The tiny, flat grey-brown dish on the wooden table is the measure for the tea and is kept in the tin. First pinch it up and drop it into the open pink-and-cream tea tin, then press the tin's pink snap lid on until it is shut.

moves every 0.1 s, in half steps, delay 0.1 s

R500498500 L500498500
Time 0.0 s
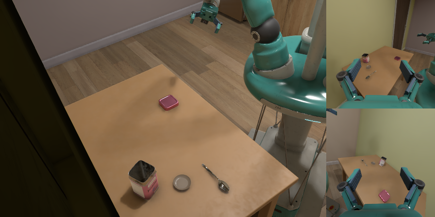C542 R529638518475507403410462521096e554572539 L600622401404507529529507595096e688568423

R498504488503500497500
R494512471506500495500
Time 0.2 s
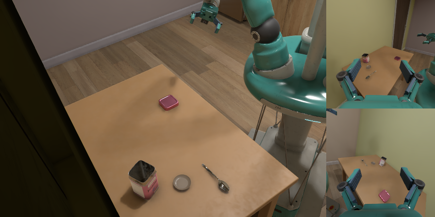C542 R529639517475508404409463520096e554572539 L600622401404507529529507595096e688568423

R487524448512496492500
R482534426519492489500
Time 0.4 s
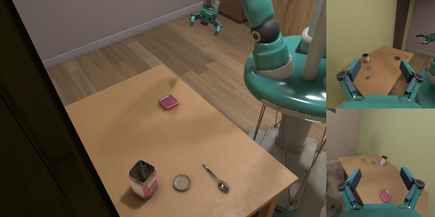C542 R528641512476512404408464518096e554571536 L600622401404507529529507595096e688568423

R480542412525490484500
R481546406527488480500
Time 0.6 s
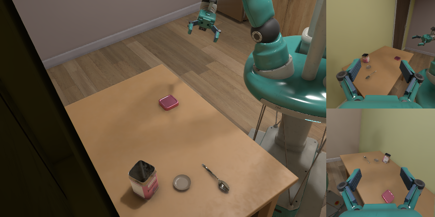C542 R525646502481522404406468511096e555569532 L600622401404507528529507595096e688568423

R479546405529488478500
R478546406532490478500
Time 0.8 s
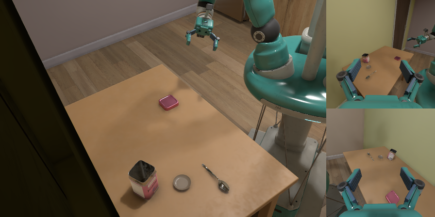C542 R523651492488533406403475504096e556568528 L600622400404507528529507595096e688568424

R479546405533494480500
R479546405534498482500
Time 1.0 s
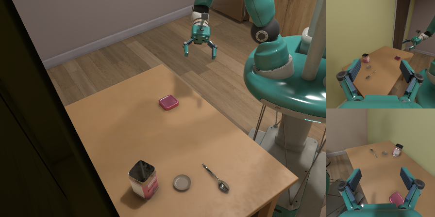C542 R521656482494544410402483498096e557567526 L600622400404507528529507595096e688568424

R478546406534502484500
R476546407531504487500
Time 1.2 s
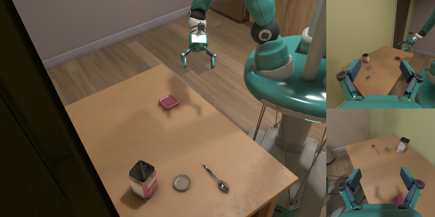C542 R519662471497555417401489496096e556567524 L600622400404507528529507595096e688568424

R476546407528508487500
R476544407525510489500
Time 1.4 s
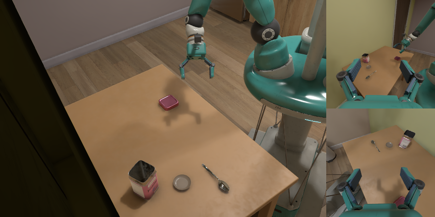C542 R516667461498564423400494497096e551568522 L600622401404507528529507595096e688568424

R477544404523510493500
R477544404520510493500
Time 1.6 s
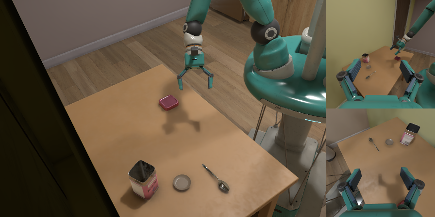C542 R514672451498570429400497500096e546571517 L600622401404507528529507595096e688568424

R477544404517512496500
R475544406516512497500
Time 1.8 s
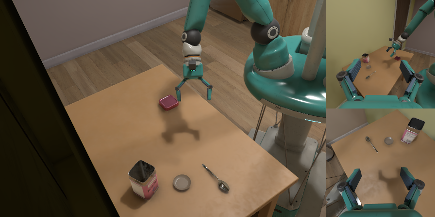C542 R511677441497575434400499504096e540574511 L600622400404507528529507595096e688568424

R477540414512512498500
R479532426507510499500
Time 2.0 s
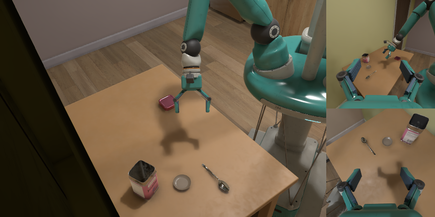C542 R509682432495578438400500508096e535577503 L600623400404507528529507595096e688568424

R483524443506508500500
R488516458503506500500
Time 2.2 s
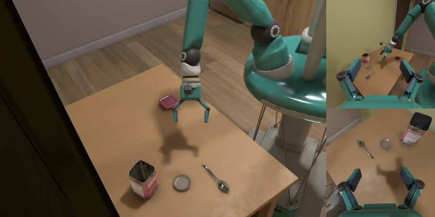C542 R508685425494579440401500511096e533580497 L600623400404507528529507595096e688568424

R492506475
R495500491500502500500
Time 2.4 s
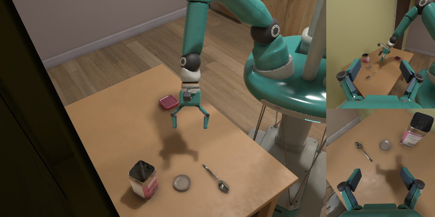C542 R507686422493580440401500512096e532582495 L600623400404507529529507595096e688568423

hold
hold
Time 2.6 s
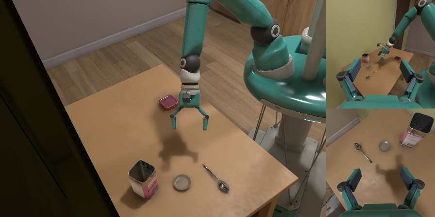C542 R506686422493580440401500513096e531582495 L600622400404507529529507595096e688568423

hold
hold
